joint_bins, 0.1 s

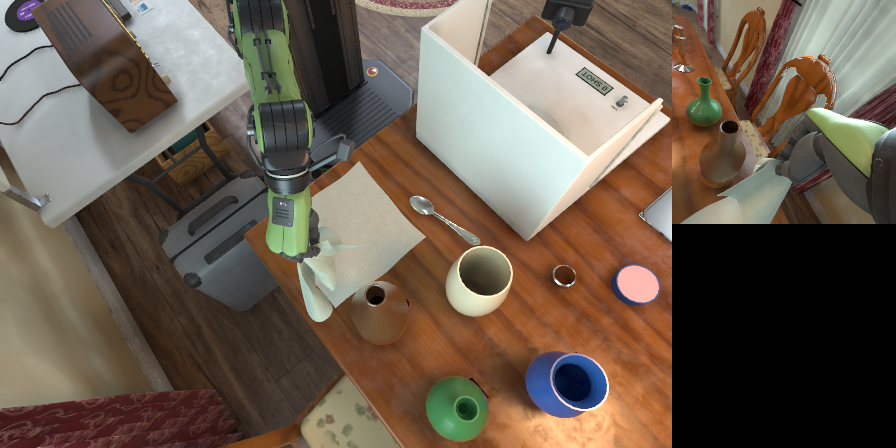R joints 62 30 48 -78 34, 689 -505 293, 10 7 -99, 59 -81 0, 0, tips 13 36 124, 18 45 124, 6 45 63, -10 43 56. Torso joints 741. Camera 951 -541 983, -37 12 -92, 61 78 -14

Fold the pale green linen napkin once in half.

128 128 128 128 128 0 128 128 128 128 128 128 128 128 128 128 128 128 128
